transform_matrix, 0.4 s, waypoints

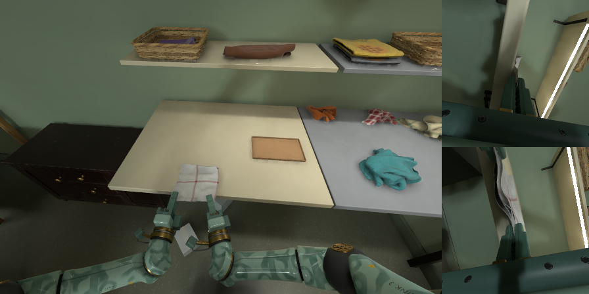R 428 79 829, 94 35 -3, 3 -1 100, 3. L 429 205 829, 100 1 -3, 3 1 100, 3. Base. Head 6 46. Camera 136 8 1406, 69 7 -72, 10 -99 0
right matrix: -0.349 0.033 0.937 0.428 0.937 -0.009 0.349 0.079 0.019 0.999 -0.028 0.829; gripper: 0.003
left matrix: -0.008 0.028 1.000 0.429 1.000 0.005 0.008 0.205 -0.005 1.000 -0.028 0.829; gripper: 0.003
base: 0.000 0.000 0.000
head: 0.101 0.800

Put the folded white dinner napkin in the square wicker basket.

right matrix: -0.301 0.473 0.828 0.461 0.938 -0.009 0.346 0.076 0.171 0.881 -0.441 0.916; gripper: 0.000
left matrix: 0.002 0.467 0.884 0.458 1.000 0.005 -0.005 0.204 -0.006 0.884 -0.467 0.916; gripper: 0.005
